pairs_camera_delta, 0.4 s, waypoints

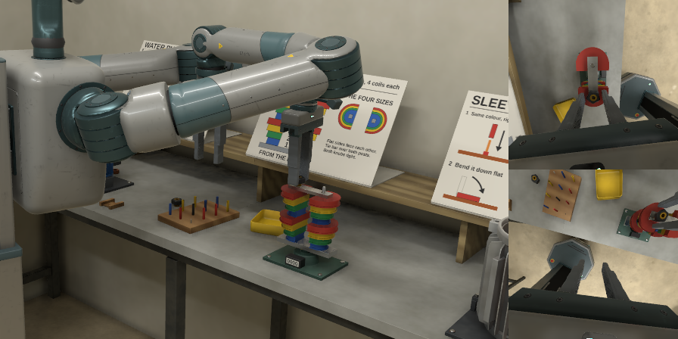R -104 -31 1618, -5 96 29, 85 19 -49, 43. L 105 18 1674, -5 96 29, -52 23 -83, 42. Base. Camera 707, 5 -96 -29

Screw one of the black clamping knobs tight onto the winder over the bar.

R: position x=+0 y=+0 z=+0 | L: position x=+0 y=+0 z=+0 rotation rx=+1.5 ry=-28.2 rz=-8.7 | base forward=+0 left=+0 turn_left=+0.0
